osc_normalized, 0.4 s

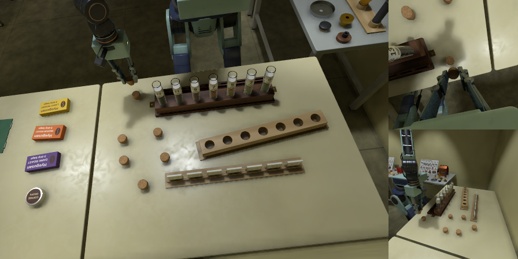R 311 -316 98, 0 0 -100, -1 -100 0, 31. Base. Camera 868 -79 728, -44 -3 -90, 10 99 -8

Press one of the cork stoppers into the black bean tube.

[0.280, 0.342, 0.425, 0.000, 0.000, 0.000, 1.00, 0.000, 0.000, 0.000]
